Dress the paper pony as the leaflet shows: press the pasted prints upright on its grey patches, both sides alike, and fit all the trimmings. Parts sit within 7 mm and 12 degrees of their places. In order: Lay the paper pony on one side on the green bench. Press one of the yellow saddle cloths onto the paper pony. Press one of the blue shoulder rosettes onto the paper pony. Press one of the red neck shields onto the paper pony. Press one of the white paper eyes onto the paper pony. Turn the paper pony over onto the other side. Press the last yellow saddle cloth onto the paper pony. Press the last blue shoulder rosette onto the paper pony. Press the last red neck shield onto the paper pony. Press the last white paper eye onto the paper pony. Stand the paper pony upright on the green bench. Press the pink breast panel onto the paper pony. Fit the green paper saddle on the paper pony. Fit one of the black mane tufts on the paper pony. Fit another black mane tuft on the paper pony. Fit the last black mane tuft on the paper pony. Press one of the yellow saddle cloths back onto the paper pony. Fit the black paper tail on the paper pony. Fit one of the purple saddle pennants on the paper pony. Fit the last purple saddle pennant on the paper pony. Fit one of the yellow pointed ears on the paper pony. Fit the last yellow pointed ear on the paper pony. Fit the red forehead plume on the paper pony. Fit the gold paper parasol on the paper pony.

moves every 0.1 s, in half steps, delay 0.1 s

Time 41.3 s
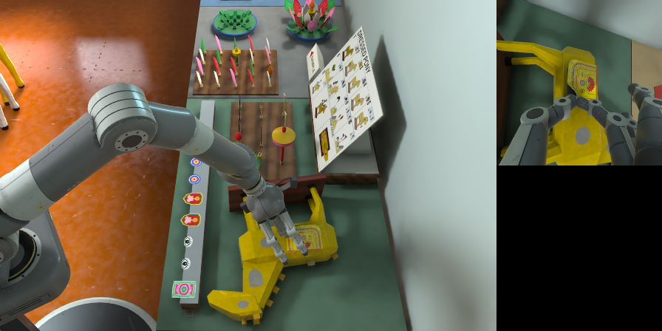C551 R519782426550586486507480402000t500485677i530594676m500504675r470594677e436645400

R500504494522498505500e527516385
R500504494518498503500e525528387
R502504494520500503500e521532395
R502506492524500503500e515536391
R502506490530500503500e509542386
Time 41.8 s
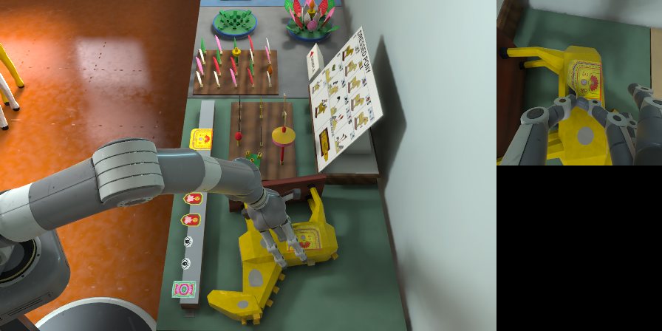C551 R518782425546588504508501400000t500485677i530594676m500504675r470594677e442649373

R505506488530500505500e502538402
R504508490524498503500e499532426
R504512496516498503500e502530450
R504516498510500502500e506530466
R502518498e505524480
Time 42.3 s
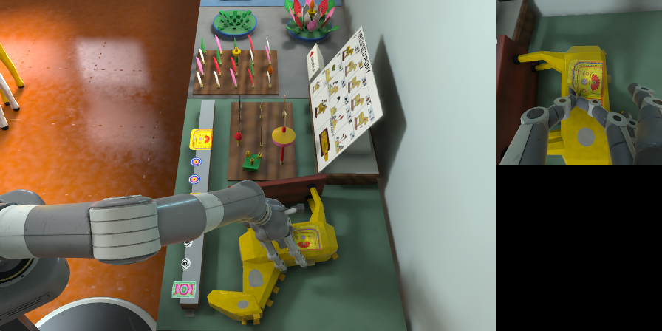C551 R519783424544587523508522403000t500485677i530594676m500504675r470594677e443657351

R502516498
hold
hold
Rt500497499m500505502
R502514502
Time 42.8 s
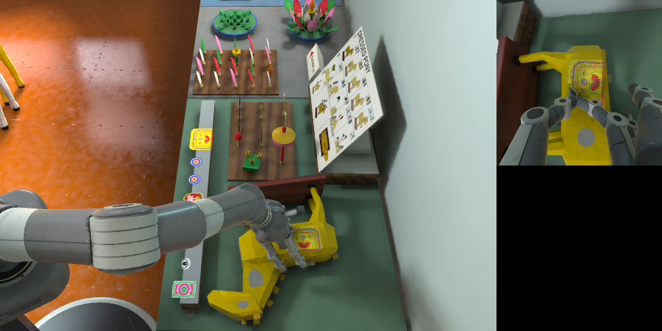C551 R519783424544587524508523403000t500485677i530594676m500504675r470594677e443659348

Rm500505502
Rt500496499m500505502
Rm500505502
Rt500496500
Rt500494501
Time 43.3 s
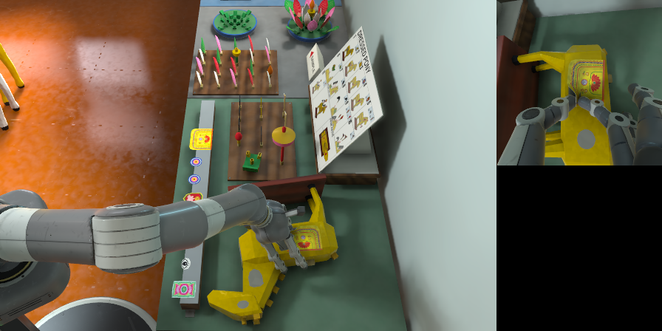C551 R519784424544587524507523403002t500483674i530594676m500508677r470594677e444660348

Rt500493502
Rt500491502
R500508498t500490503
Rt500490502
hold
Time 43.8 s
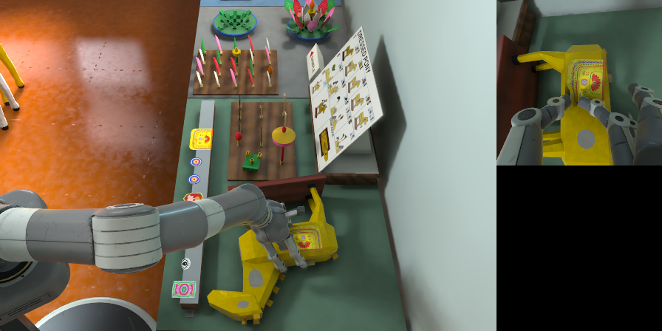C551 R519784424544587524508523403011t500473676i530594676m500508676r470594677e444660348

hold
hold
Rt500495499m500505502
Rt500496499
hold
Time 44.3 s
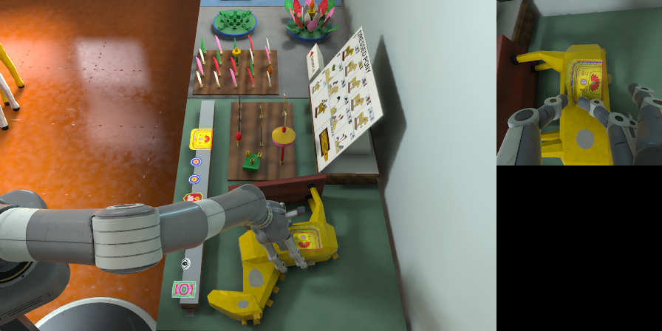C551 R519785424544587524507523403015t500468677i530594676m500506676r470594677e444660348

Rt500496499
Rt500495500m500505502
R498504502t500493500m500505502
Rt500492500m500505502
R500504500t500492500m500505502
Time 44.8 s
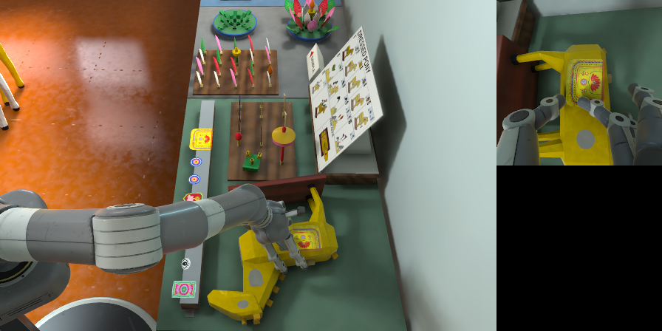C551 R519785424544587524507523403022t500462676i530594676m500507676r470594677e444660348

Rt500492500m500505502
Rt500493500m500505502
R500500500500500500500m500505502
hold
Rm500505502
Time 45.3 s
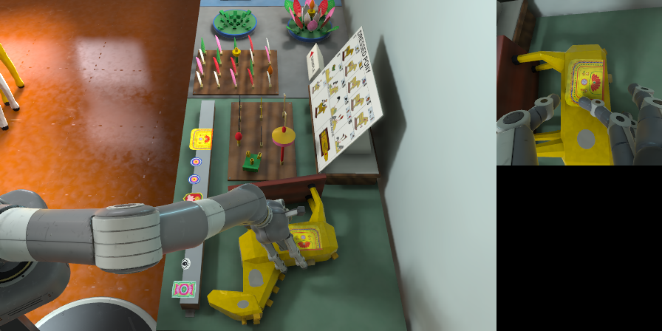C551 R519784424544587524507523403034t500452676i530594676m500509676r470594677e444660348

hold
hold
R500506498
R500510498e504516490
Re504516490
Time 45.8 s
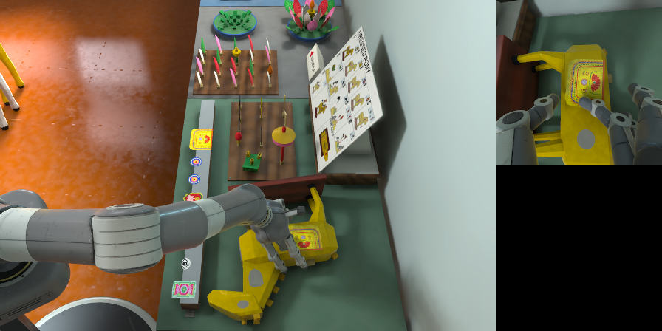C551 R519784424544587524508523403034t500452676i530594676m500509676r470594677e444660348

hold
Rm500505502
R502504500
R514494499504500502500e499514480
R530482497510500502500m500504502
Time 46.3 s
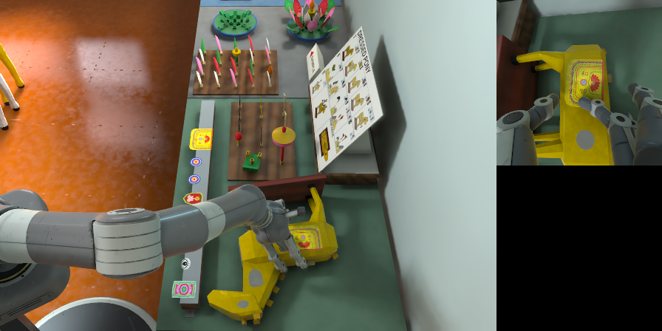C551 R519784424543587524508523403034t500452676i530594676m500509676r470594677e444661347

R542488496510500502500m500503501
R546500500506500500500t500501500m500502501
R530514505504500500500
R510520504
R500514500t500501500
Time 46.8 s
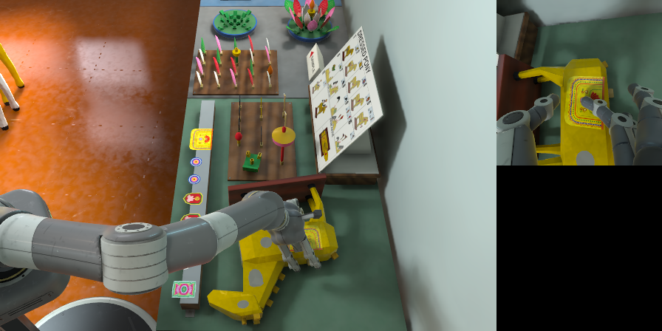C551 R529784424542586529507529405037t500452676i530594676m500512677r470594677e445668343

Rm500503502
Rm500505502
hold
hold
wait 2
R498480500t500508500i500530481m500507503r500530480
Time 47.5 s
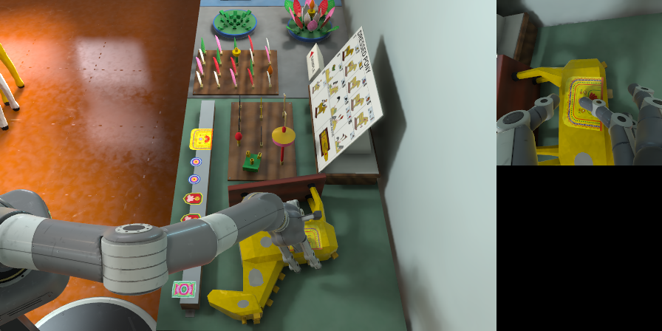C551 R529785424543585529507529405034t500453676i530594676m500510676r470594677e446668344

R496452500498498500500t500512500
R483434511490490494500t500512500
R469432529484480489500t500512500m500501500r500509493e479436521
R458436544479476487500t500512500e478434533
R452444548477476487500t500513500
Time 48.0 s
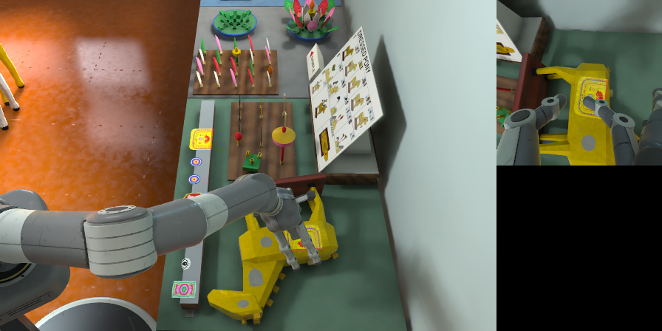C551 R524771428545585527518521404027t500466676i530624657m500517678r470624657e442658345

R448452552477476487500t500513500
R443458555475476487500t500502499i500500501m500497499r500499501
R439464559474476489500t500503498i500495504m500492497r500494505
R437468561474476491500t500501500i500499500m500499500r500499500
R435476563472478491500t500505499i500499500m500497499r500499501
